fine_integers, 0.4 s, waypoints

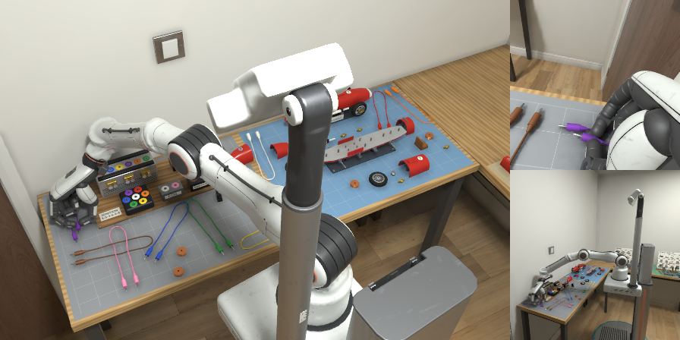R 698 365 3, -35 13 -93, 36 93 0, 0, tips 25 52 155, 26 77 156, 9 62 93, -14 59 82, -31 58 75. Base. Camera -407 448 1269, 58 -37 -73, -54 -84 -1
69806,36472,306,-4998,-27136,-986,0,2453,5199,15452,2619,7744,15616,905,6185,9259,-1383,5874,8225,-3052,5833,7460,0,0,0

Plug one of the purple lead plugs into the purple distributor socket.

70111,35092,5306,-4293,-27893,-5088,23,2510,5712,15258,2718,7249,15422,906,6410,8878,-1480,6089,7965,-3045,5905,7249,-7,-24,0
